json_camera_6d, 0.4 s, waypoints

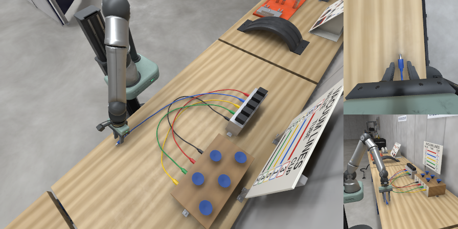R -276 126 858, -19 72 67, -76 -54 36, 34. Base. Camera 822, -6 -51 -86
{"arm": {"position": [-0.276, 0.126, 0.858], "rotation": [-0.618, 0.442, -0.650, -0.763, -0.536, 0.361], "gripper": 0.034}, "base": [0.000, 0.000, 0.000]}

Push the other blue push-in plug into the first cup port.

{"arm": {"position": [-0.274, 0.136, 0.874], "rotation": [-0.618, 0.442, -0.650, -0.763, -0.535, 0.362], "gripper": 0.034}, "base": [0.000, 0.000, 0.000]}
